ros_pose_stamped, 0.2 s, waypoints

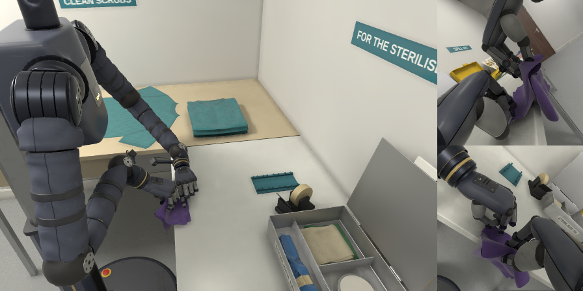R 265 -62 898, 7 -1 -100, 99 -12 7, 1, tips 15 35 126, 21 50 126, 4 51 126, -13 47 122, -28 49 109. L 322 -46 863, -2 -61 -79, 3 79 -61, 0, tips 21 -44 80, 17 -48 125, 6 -44 74, -10 -40 66, -22 -39 60. Base. Camera 236 -794 1611, 23 80 -56, 96 -28 -1
right_pose: {position: {x: 0.2649, y: -0.0620, z: 0.8976}, orientation: {x: 0.747, y: 0.664, z: 0.025, w: 0.027}}
right_gripper: {position: 0.0009}
right_thumb: {thumb_x: 0.0149, thumb_y: 0.0347, thumb_z: 0.1257}
right_index: {index_x: 0.0215, index_y: 0.0503, index_z: 0.1257}
right_middle: {middle_x: 0.0037, middle_y: 0.0510, middle_z: 0.1262}
right_ring: {ring_x: -0.0128, ring_y: 0.0467, ring_z: 0.1220}
right_little: {little_x: -0.0277, little_y: 0.0488, little_z: 0.1094}
left_pose: {position: {x: 0.3219, y: -0.0463, z: 0.8626}, orientation: {x: -0.017, y: -0.946, z: 0.324, w: 0.005}}
left_gripper: {position: 0.0000}
left_thumb: {thumb_x: 0.0214, thumb_y: -0.0441, thumb_z: 0.0804}
left_index: {index_x: 0.0171, index_y: -0.0483, index_z: 0.1247}
left_middle: {middle_x: 0.0059, middle_y: -0.0436, middle_z: 0.0743}
left_ring: {ring_x: -0.0103, ring_y: -0.0404, ring_z: 0.0661}
left_little: {little_x: -0.0221, little_y: -0.0387, little_z: 0.0599}
base: {forward: 0.0000, left: 0.0000, turn_left: 0.000}

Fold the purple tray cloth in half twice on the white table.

right_pose: {position: {x: 0.2659, y: -0.0624, z: 0.8921}, orientation: {x: 0.747, y: 0.664, z: 0.025, w: 0.027}}
right_gripper: {position: 0.0000}
right_thumb: {thumb_x: 0.0160, thumb_y: 0.0501, thumb_z: 0.1217}
right_index: {index_x: 0.0204, index_y: 0.0428, index_z: 0.1227}
right_middle: {middle_x: 0.0041, middle_y: 0.0472, middle_z: 0.1245}
right_ring: {ring_x: -0.0128, ring_y: 0.0464, ring_z: 0.1219}
right_little: {little_x: -0.0276, little_y: 0.0488, little_z: 0.1094}
left_pose: {position: {x: 0.3291, y: -0.0471, z: 0.8620}, orientation: {x: -0.014, y: -0.946, z: 0.323, w: 0.006}}
left_thumb: {thumb_x: 0.0214, thumb_y: -0.0442, thumb_z: 0.0805}
left_index: {index_x: 0.0164, index_y: -0.0484, index_z: 0.1251}
left_middle: {middle_x: 0.0060, middle_y: -0.0436, middle_z: 0.0743}
left_ring: {ring_x: -0.0103, ring_y: -0.0404, ring_z: 0.0660}
left_little: {little_x: -0.0216, little_y: -0.0387, little_z: 0.0603}
